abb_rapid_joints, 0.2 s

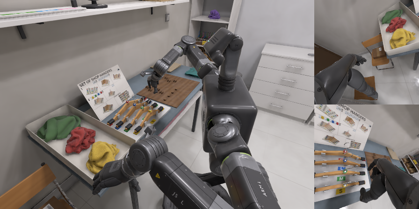R joints 131 56 -119 132 77 -102 126, 389 -290 252, 0 0 -100, 55 -84 0, 39, tips 14 10 115, 15 84 116, 7 43 74, -10 40 66, -21 39 59. L joints 66 101 -41 131 87 -71 36, 355 383 293, 0 0 -100, -100 0 0, 96, tips 15 12 123, 21 -106 124, 4 -106 125, -13 -107 122, -28 -104 102. Torso joints 249. Base. Camera 186 653 806, 15 -81 -57, -98 -18 0
T_ROB_R: MoveAbsJ [131.3,56.1,-118.6,132.2,77.0,-101.6,126.1], vmax, fine, tool0;
T_ROB_R: g_MoveTo 39.1;
T_ROB_R: Set_thumb [13.7,9.6,115.2];
T_ROB_R: Set_index [15.3,83.9,115.8];
T_ROB_R: Set_middle [6.6,43.5,74.1];
T_ROB_R: Set_ring [-9.6,39.9,65.7];
T_ROB_R: Set_little [-21.2,39.4,59.5];
T_ROB_L: MoveAbsJ [65.6,101.1,-41.4,131.2,86.8,-70.7,35.7], vmax, fine, tool0;
T_ROB_L: g_MoveTo 96.0;
T_ROB_L: Set_thumb [15.1,12.0,123.1];
T_ROB_L: Set_index [21.1,-105.7,124.2];
T_ROB_L: Set_middle [4.0,-106.2,125.3];
T_ROB_L: Set_ring [-12.5,-106.9,121.5];
T_ROB_L: Set_little [-28.1,-104.4,102.2];
Set_torso [249.4];
Set_base [0.0,0.0,0.0];

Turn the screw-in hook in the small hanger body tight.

T_ROB_R: MoveAbsJ [135.4,66.8,-118.7,135.8,73.3,-101.1,112.4], vmax, fine, tool0;
T_ROB_R: g_MoveTo 39.2;
T_ROB_R: Set_thumb [14.5,9.2,115.7];
T_ROB_R: Set_index [15.4,83.9,116.0];
T_ROB_R: Set_middle [6.6,43.6,73.7];
T_ROB_R: Set_little [-21.5,39.9,58.8];
Set_base [0.0,-0.2,0.0];
